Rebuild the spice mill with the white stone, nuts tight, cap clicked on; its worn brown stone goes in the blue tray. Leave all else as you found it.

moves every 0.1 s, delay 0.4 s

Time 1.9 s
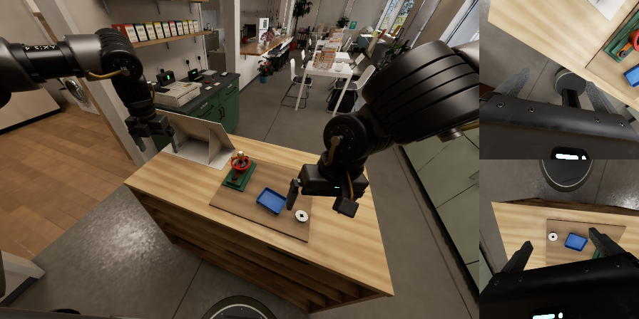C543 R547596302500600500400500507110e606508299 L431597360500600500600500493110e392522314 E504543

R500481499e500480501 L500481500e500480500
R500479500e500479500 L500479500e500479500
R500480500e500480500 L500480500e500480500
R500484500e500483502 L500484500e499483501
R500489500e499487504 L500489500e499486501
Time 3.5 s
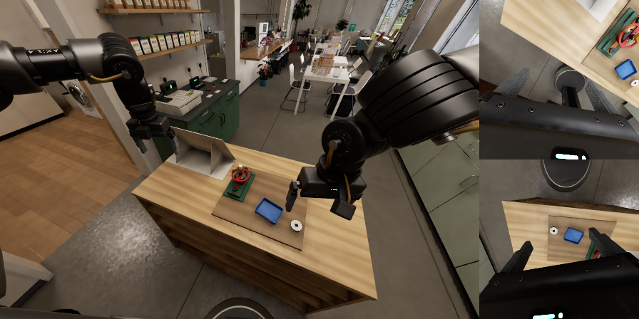C543 R547598302500600500400500507110e606509300 L431599360500600500600500493110e391523314 E504543

B500500567
R498499500 L498499499 B500500572
B500500573
B500500573
L500500499 B500500568
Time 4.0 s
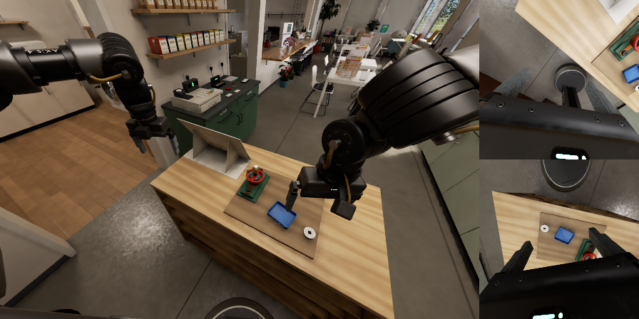C543 R547598302500600500400500507110e604509302 L431599360500600500600500493110e388523311 E504543

B500500561
B500500552
L502499500 B500500539
R502500499 B500500525
L503499500 B500500510
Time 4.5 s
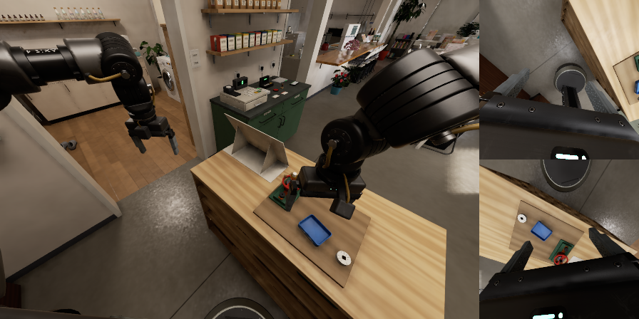C543 R547598302500600500400500507110e606509300 L431599360500600500600500493110e391523314 E504543

R503500499 L504499500
hold
R501500500 L501500500
hold
hold
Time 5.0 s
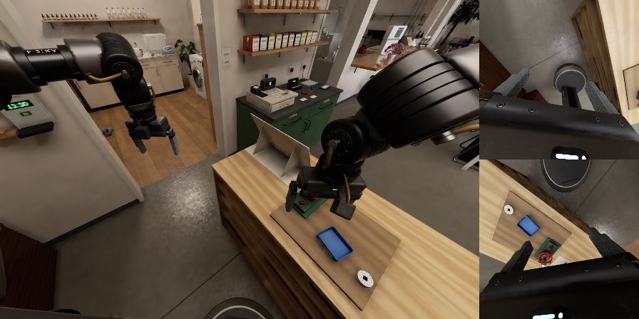C543 R547598302500600500400500507110e606509300 L431599360500600500600500493110e391523314 E504543

hold
hold
hold
E492501
E468505
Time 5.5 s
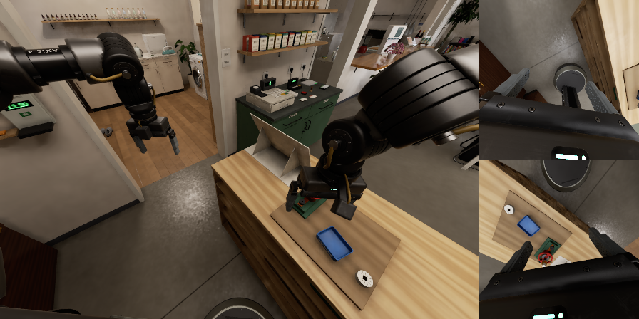C543 R547598302500600500400500507110e606509300 L431599360500600500600500493110e392523315 E504543

E435511
E405516
E387519
E388519
E408515
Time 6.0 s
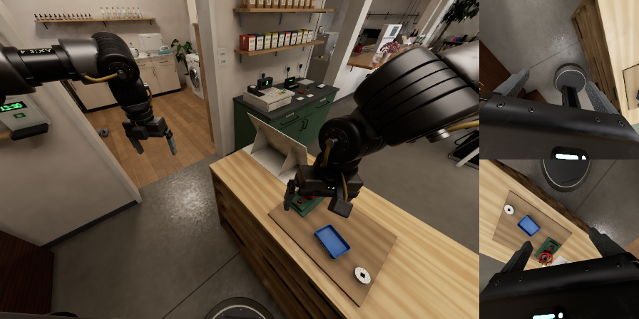C544 R542598305500600500400500501110e601509307 L422599355500600500600500500110e386523307 E500544

E442510
hold
hold
hold
hold
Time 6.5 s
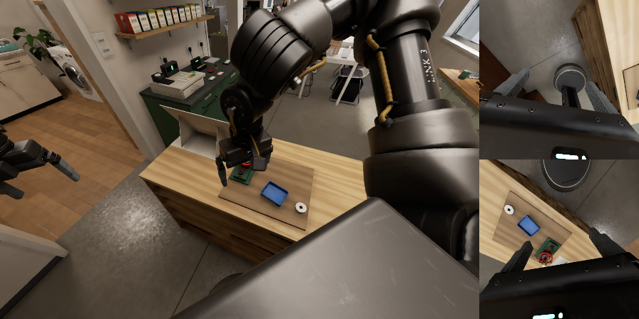C549 R495596316500600500415500447110e544507349 L368597294500600500585500553110e362521234 E468549

hold
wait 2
R498500501500503500500
R493501504499509501500
R487503509497519501500
R481506516495529501500
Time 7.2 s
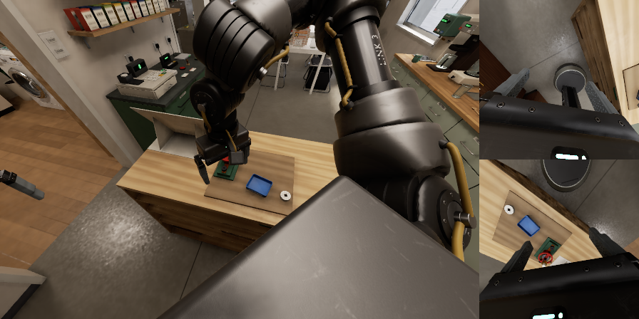C550 R492596316500600500417500444110e540507351 L365597289500600500583500556110e362521229 E465549

R476509525495538501500e498515508
R473513533495546500500e497517509
R473517541495552500500e498521511
R477522551495558499500e498524511
R483527559495562497500e500527512
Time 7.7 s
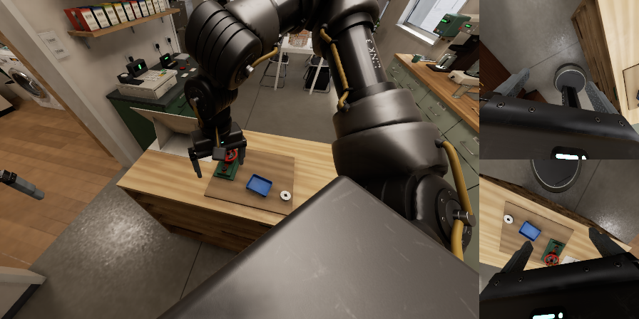C550 R484598323497600494402497483110e539512354 L365597289500600500583500556110e362521229 E465549

R491532565497564496500e500527511
R501534568499562495500e501526510
R510536567500560495500e502526509
R517535563502556495500e504525508
R522532557503551495500e502522506
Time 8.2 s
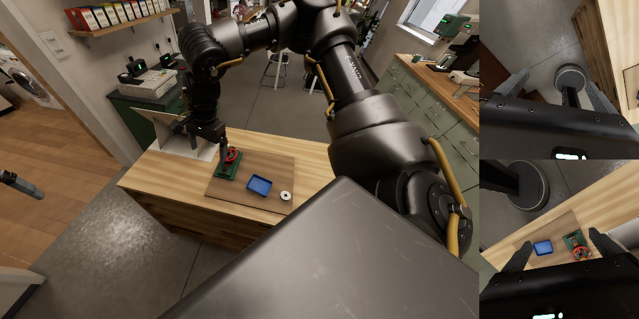C550 R474609347494599490429503570110e538525359 L365597289500600500583500556110e363521229 E465549

R523526548503542495500e500517504
R522522539503534496500
R518516527503525497500
R512509516503515498500
R505503506502506499500
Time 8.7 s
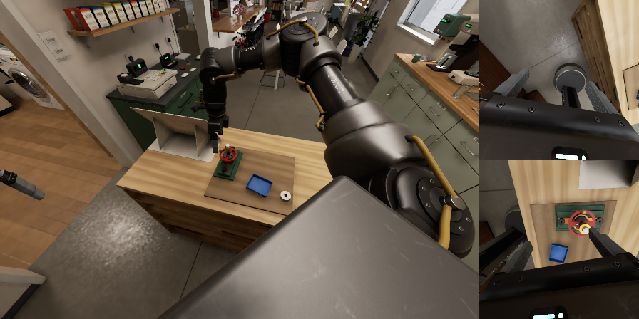C550 R482628382497600496531504595110e538537363 L365597289500600500583500556110e362521229 E465549

hold
hold
hold
R499508500500500500460
R498517500500500500460
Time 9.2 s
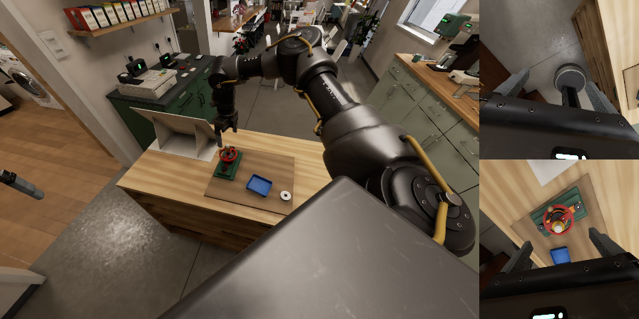C550 R488633390500600500554500584110e539541364 L365597289500600500583500556110e362521229 E465549

R498523500500500500460
R498523500500499500460
R499520500500500500460
R500516500500500500463
R500510500
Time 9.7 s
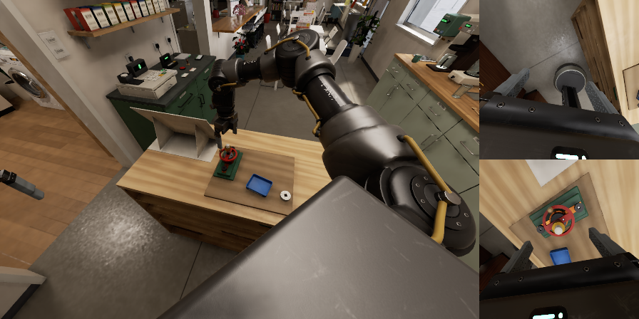C550 R487638390500600500554500584092e538545364 L365597289500600500583500556110e362521229 E465549

hold
hold
hold
hold
R500499500500500500460
